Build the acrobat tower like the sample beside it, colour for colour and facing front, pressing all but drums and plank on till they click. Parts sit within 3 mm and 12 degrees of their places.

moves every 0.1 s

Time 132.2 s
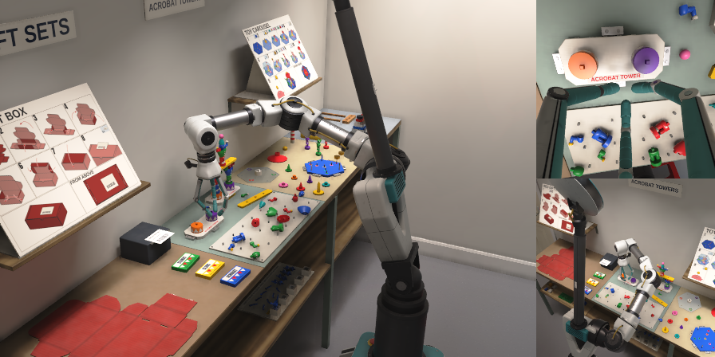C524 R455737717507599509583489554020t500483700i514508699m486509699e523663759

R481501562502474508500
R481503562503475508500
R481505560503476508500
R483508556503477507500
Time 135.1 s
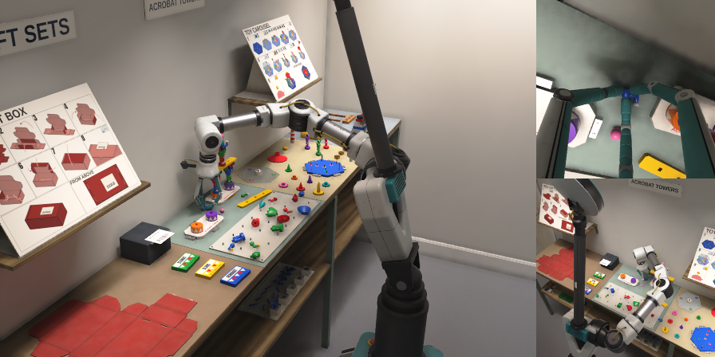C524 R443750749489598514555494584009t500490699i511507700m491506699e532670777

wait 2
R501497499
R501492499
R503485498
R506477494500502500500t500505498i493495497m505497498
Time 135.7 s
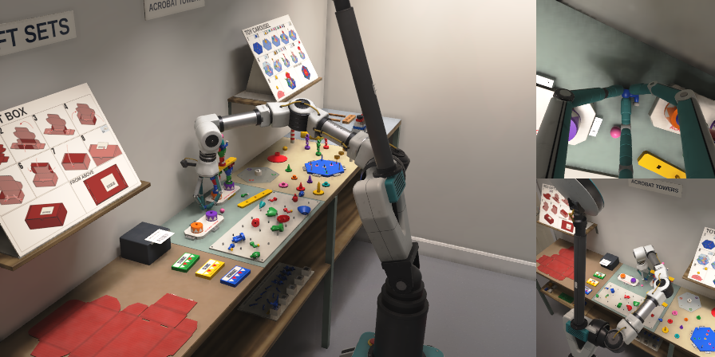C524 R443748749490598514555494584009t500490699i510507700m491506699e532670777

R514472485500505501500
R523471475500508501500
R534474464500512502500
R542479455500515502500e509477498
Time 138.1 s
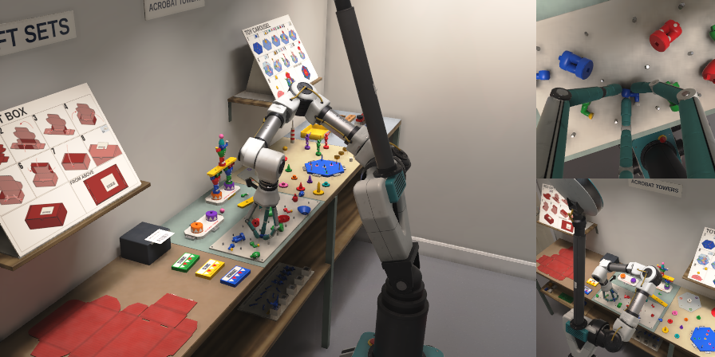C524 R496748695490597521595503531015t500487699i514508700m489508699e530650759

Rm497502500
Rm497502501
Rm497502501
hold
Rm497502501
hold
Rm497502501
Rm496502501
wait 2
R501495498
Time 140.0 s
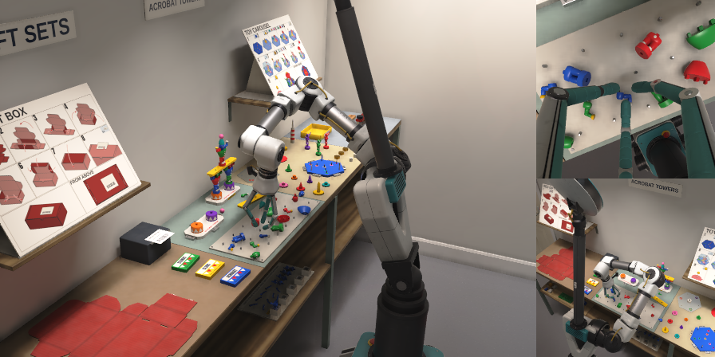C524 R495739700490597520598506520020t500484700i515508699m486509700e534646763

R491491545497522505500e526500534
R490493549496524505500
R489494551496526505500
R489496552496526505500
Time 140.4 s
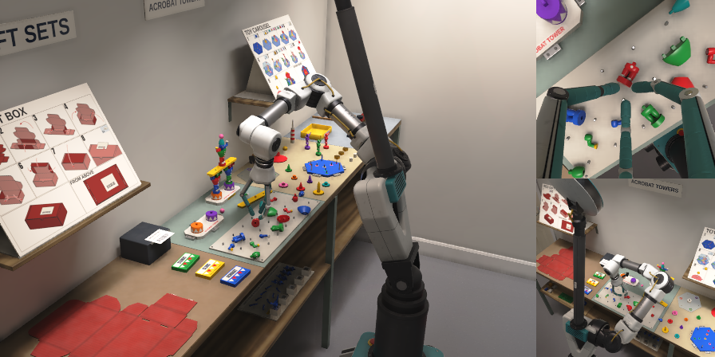C524 R492737714490598518599512495020t500484700i515508699m486509700e543646774

R488497553497526505500
R488498553497525505500
R489498553497526504500
R489498552496526504500e526508525
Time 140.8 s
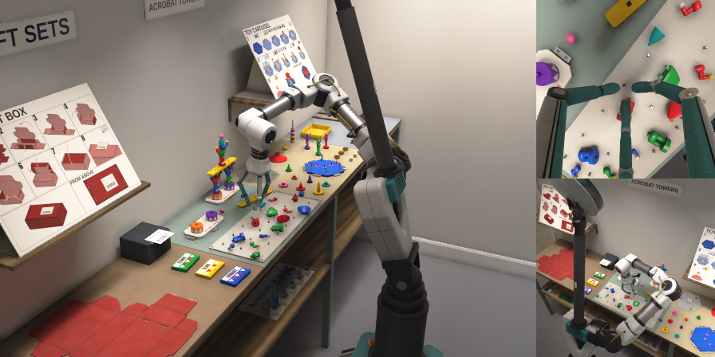C524 R488737731490598517593515468020t500484700i515508699m486509700e551649784

R489499552496526504500e526508524
R488499553496525505500e525509522
R488500553497525505500e522512521
R488501553497525505500
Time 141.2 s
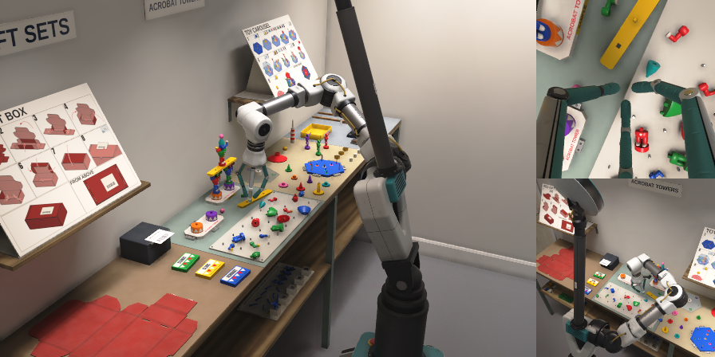C524 R484737747490598516581517443020t500484700i515508699m486509700e559651791

R488502553497526504500
R488503553497526504500
R488504552496525504500
R489506549497524504500
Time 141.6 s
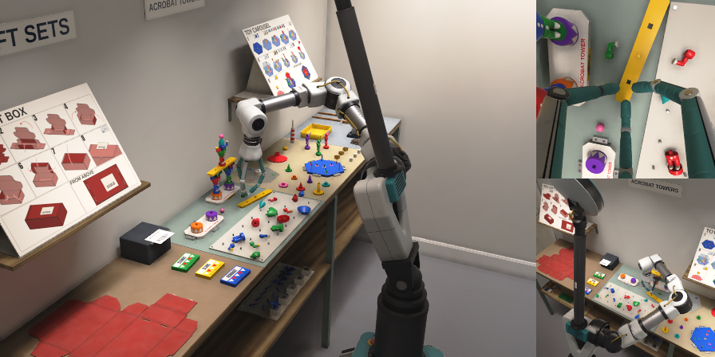C524 R481739763490598514562517423020t500484700i515508699m486509700e564656796

R490508545497521503500
R492511535498517503500
R493512526499512502500
R496510515
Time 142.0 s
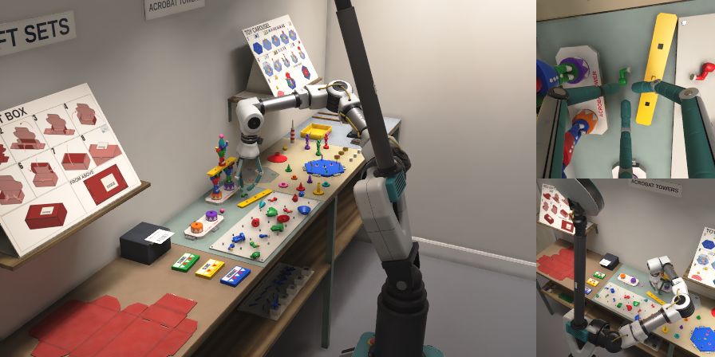C524 R478742774490599514547517413020t500484700i515508699m486509700e567659799

hold
hold
hold
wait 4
R500497498
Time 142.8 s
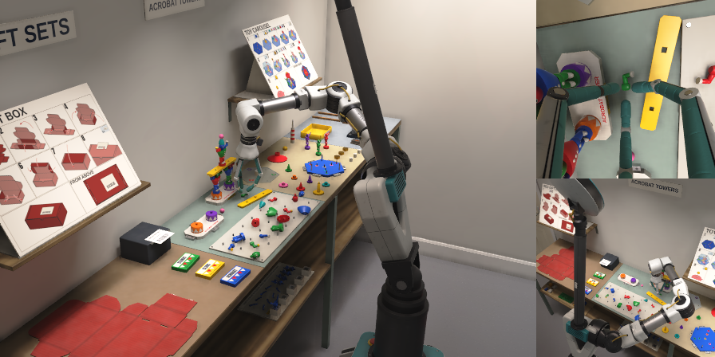C524 R478743776490599514545517412020t500484700i515508699m486509700e567660799

hold
hold
R500506500e499502501
R500514501500501500500
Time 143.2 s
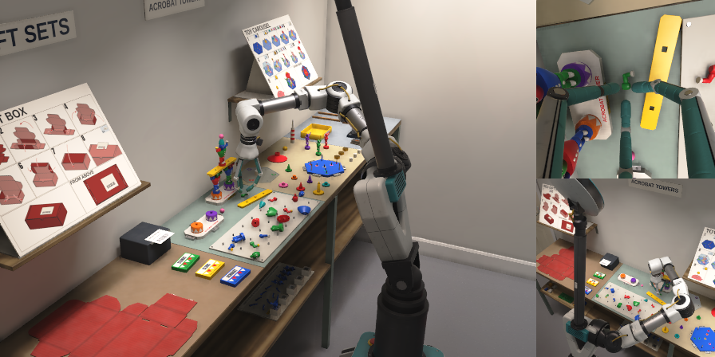C524 R477744776490598514545517412020t500484700i515508699m486509700e567660799

R499520502
R499520502
R499514501
R500507500500500501500
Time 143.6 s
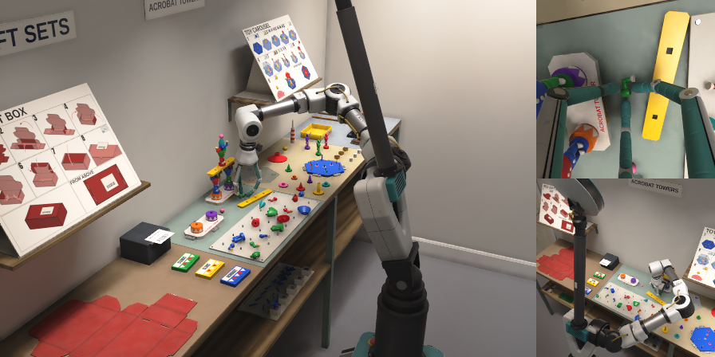C524 R477750777490599514545517412020t500484700i515508699m486509700e566662800

hold
Rt500503500i498499500m503498500
Rt500505500i496498500m504497500
Rt500505500m504497500
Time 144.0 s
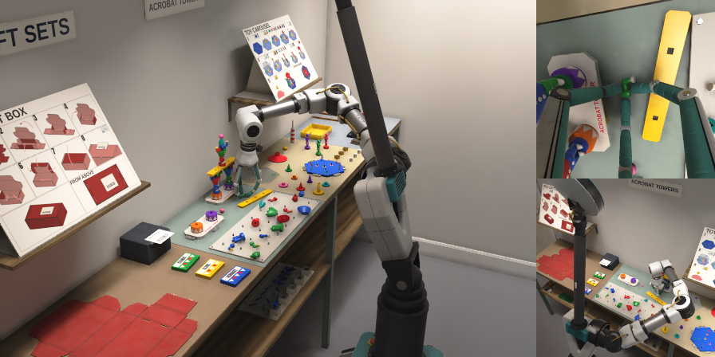C524 R477750777489598514545517412013t500488700i512507699m489507700e566662800

Rt500505500i496498500m505497500
Rt500502499i499500499m502499499
Rt500505498i494497498m507496497
Rt500507497i491495497m509495496
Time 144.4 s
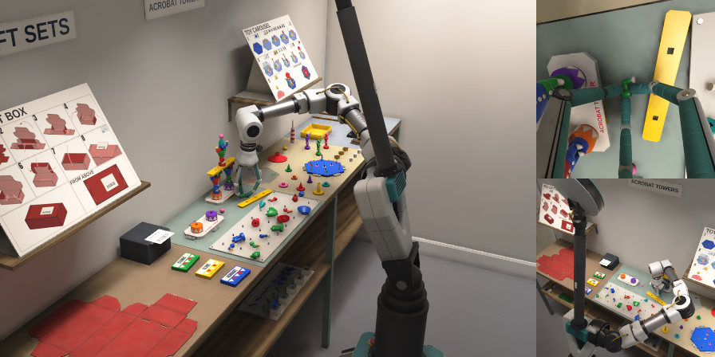C524 R477750777489598514545517412011t500489699i511507699m490506699e566663800

hold
hold
R500495499i493495497
R500490498
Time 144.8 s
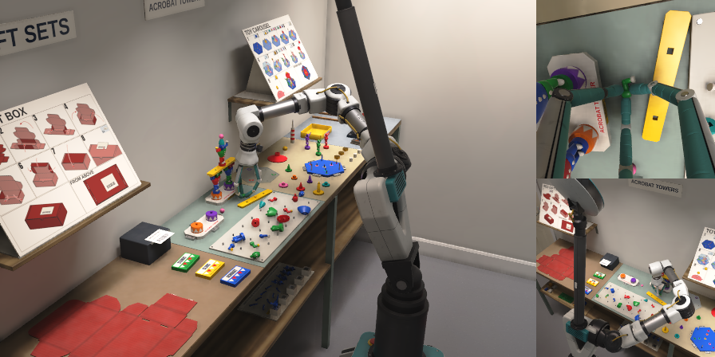C524 R477750777489598514545517412010t500490699i511506699m490506699e566662800

R500483496
R501478492500501500500
R502474481499504500500
R502472469498507500500
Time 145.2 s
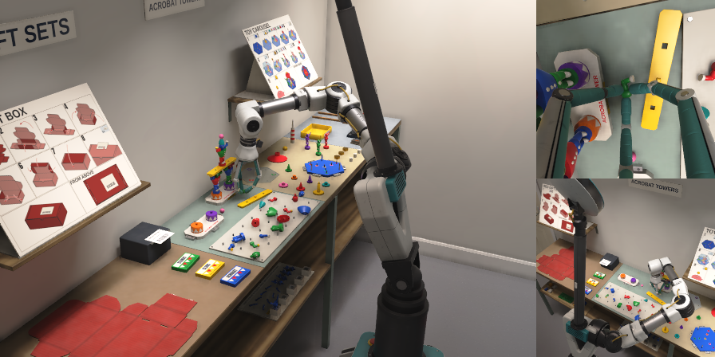C524 R477744774489599513543517411010t500490699i511506699m491507699e566660799

R503474453497511500500t500505498i492496497m507493497e486483485
R503479440497514500500
R504486432497516500500
R504491429497516499500
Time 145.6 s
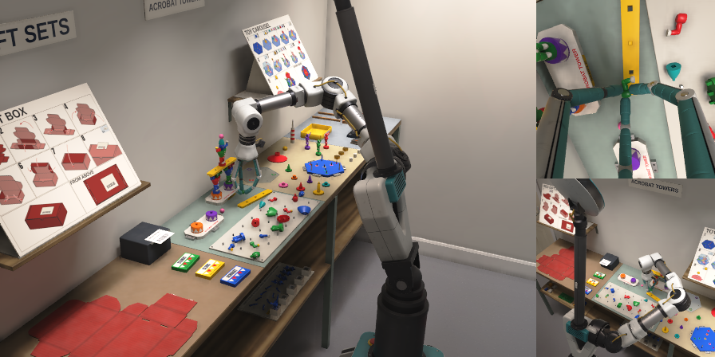C524 R478738757491599512530514406010t500489699i510506699m490505699e562655794

R505496427496517499500
R504499427496517499500e469487471
R505502426496517500500e469489470
R505503427497517500500e469488467
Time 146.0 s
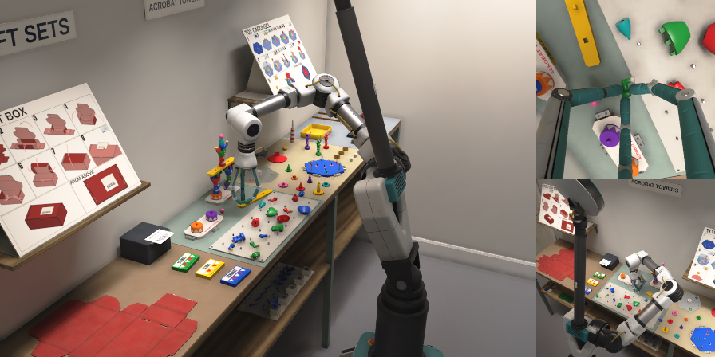C524 R479738735493599510513510401010t500489699i510506699m490505699e552650785

R505505427497517500500
R504508428497517499500
R504510433497515499500
R504513440497514499500
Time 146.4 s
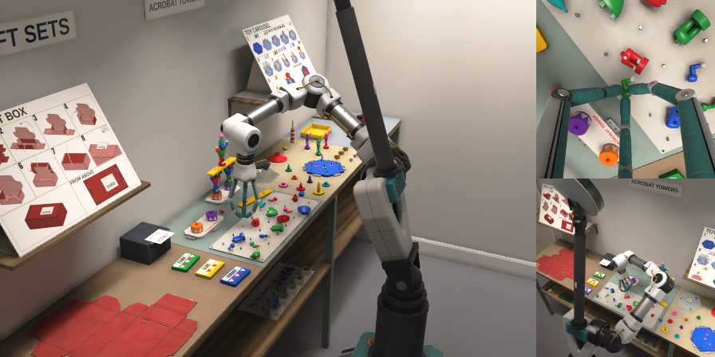C524 R480740714496600508496508400010t500489699i510506699m490505699e542647774

R503515454497511500500
R503517467498508500500
R502518480
R501518490t500504499i495497498m506496498
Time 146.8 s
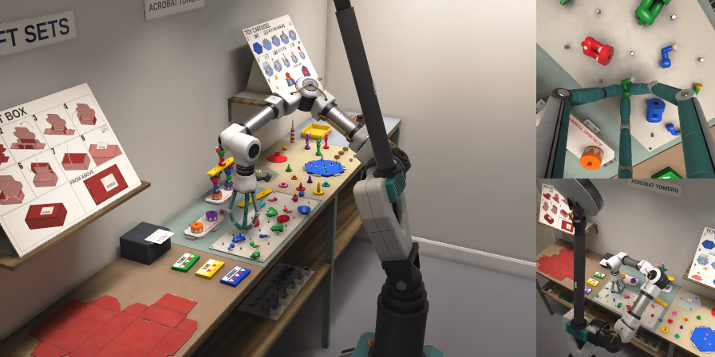C524 R481746703497600507487506401010t500489699i510506699m490505699e536648767

R501513495t500501499i498499499m502499499
Rt500499500i501500500m499500500
Rt500499500i501501500m499501500
Rt500498500i501501500m498501500
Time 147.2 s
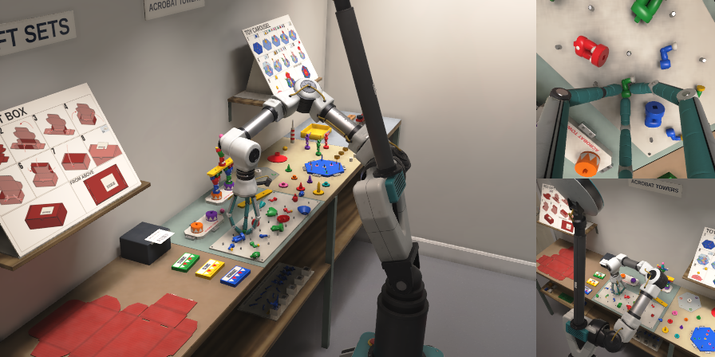C524 R481748703497600506487506401013t500487699i512507699m489506700e534649766

Rt500499500
hold
Rt500499500m499501500
Ri501500500
hold
Rt500499501
hold
R500494499
R501490498
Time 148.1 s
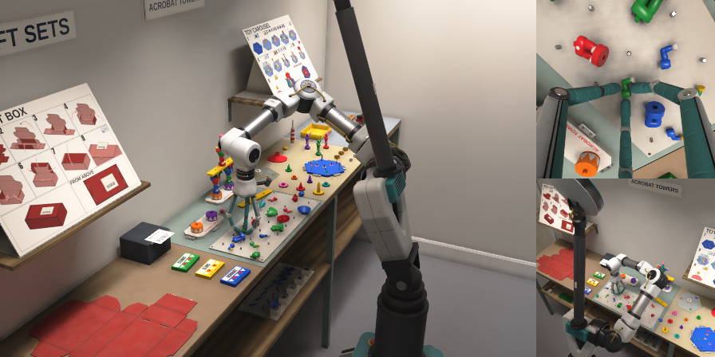C524 R481748703497600506487506401018t500485700i513507699m487508700e534649766

R501484498
R501482498
R501482499
R500484500
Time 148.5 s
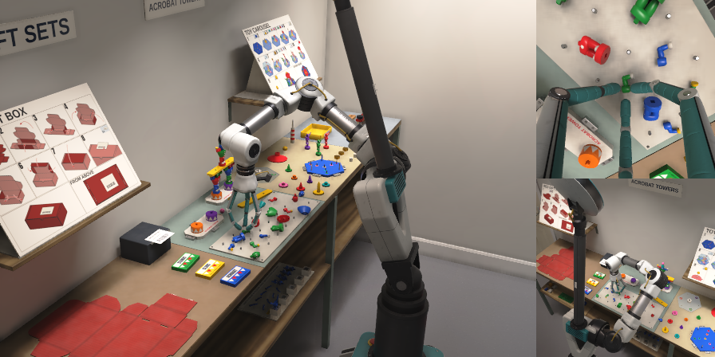C524 R481744703496600506487506401018t500485700i513507699m487508700e536647766

R500488500
hold
hold
hold
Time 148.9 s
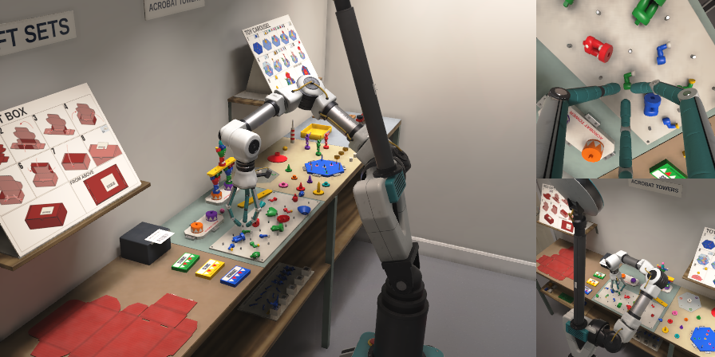C524 R481741703496600506487506401018t500485700i513507699m487508700e537646766

hold
Rt500496501i504503502m496502501
Rt500477505i521512506m480512505
Rt500448505i545526506m455526506
Rt500437499i557533499m443533499
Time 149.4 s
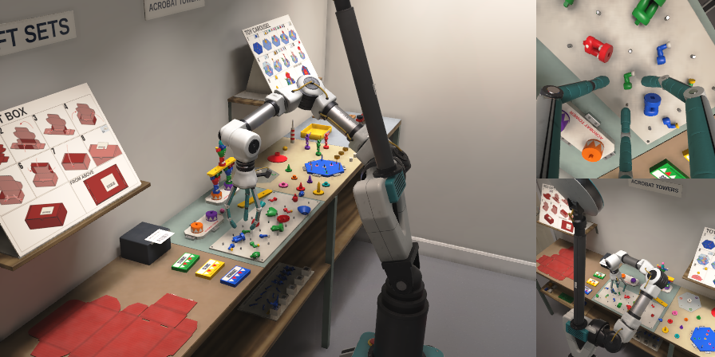C524 R481741703496600506487506401076t500454706i538522706m462522706e537646766

Rt500449494i546526494m454526494
Ri524514494
Rm492505497
hold
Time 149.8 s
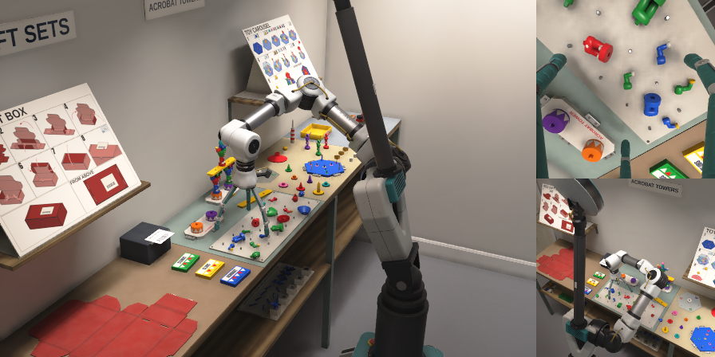C524 R481741703496600506487506401175t500404700i583548700m417548700e537646766

hold
R501497499t500506500i495498500m505497500
R501494498500499500500t500511500i491495500m509494500
R502492499500497500500t500511500i491495500m510494500
R503491499500496499500t500511499i491495499m510495499
